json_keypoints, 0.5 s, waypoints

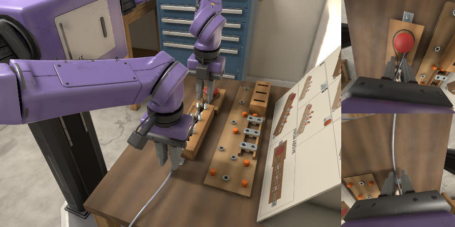R 437 -173 44, 0 0 -100, -100 -4 0, 20. L 429 98 48, 0 0 -100, 100 4 0, 20. Base. Camera 623 -520 472, -36 71 -60, 91 42 -5
{"right": {"points": [436.9, -173.3, 164.2, 456.7, -172.2, 44.2, 417.1, -173.8, 44.2]}, "left": {"points": [429.0, 98.0, 168.4, 448.8, 98.7, 48.4, 409.1, 97.2, 48.4]}, "base": [0.0, 0.0, 0.000]}

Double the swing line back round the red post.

{"right": {"points": [435.5, -50.4, 200.0, 457.4, -49.3, 80.0, 413.7, -51.1, 80.0]}, "left": {"points": [414.2, 207.8, 217.2, 433.9, 208.5, 97.2, 394.2, 207.0, 97.2]}}
